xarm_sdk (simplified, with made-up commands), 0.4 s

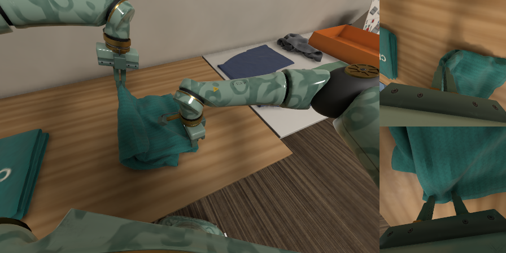R 435 44 20, 0 0 -100, 85 53 0, 41. L 547 320 155, -18 29 -94, 50 -80 -34, 6. Base. Head 9 54. Camera 189 11 447, 58 9 -81, 15 -99 0
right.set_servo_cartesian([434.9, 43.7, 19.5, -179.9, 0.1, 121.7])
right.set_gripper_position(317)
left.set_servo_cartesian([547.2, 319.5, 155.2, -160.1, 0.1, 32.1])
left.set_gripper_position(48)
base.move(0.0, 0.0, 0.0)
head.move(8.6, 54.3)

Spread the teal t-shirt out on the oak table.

right.set_servo_cartesian([435.1, 43.8, 18.3, -179.9, 0.0, 121.7])
right.set_gripper_position(340)
left.set_servo_cartesian([547.3, 319.5, 155.2, -160.1, 0.2, 32.1])
left.set_gripper_position(39)
